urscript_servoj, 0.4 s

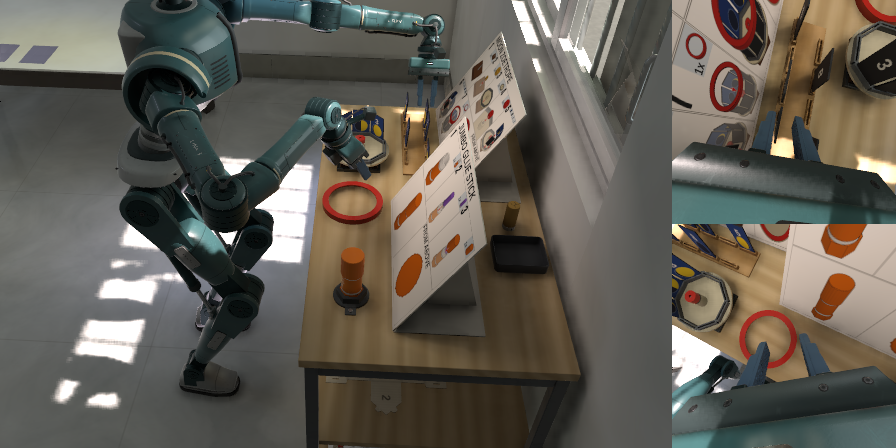R joints 65 60 -65 123 -110 73 23, 455 -181 160, 38 28 -88, 61 -79 1, 43. L joints 79 16 -71 12 -78 87 -98, 641 234 89, -1 -50 -87, -100 1 1, 24. Torso joints 388. Base. Camera 443 -1404 1087, -2 74 -67, 100 4 2
servoj([1.1405, 1.0409, -1.1407, 2.1462, -1.9211, 1.2741, 0.4003]) # right
rq_move(156) # right
servoj([1.3809, 0.2740, -1.2323, 0.2024, -1.3668, 1.5207, -1.7064]) # left
rq_move(199) # left
set_torso([0.388])
set_base([0.000, 0.000, 0.0000])

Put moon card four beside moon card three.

servoj([1.3652, 0.2820, -1.2332, 0.2195, -1.3682, 1.5052, -1.7020]) # left
set_base([0.000, 0.000, 0.0001])
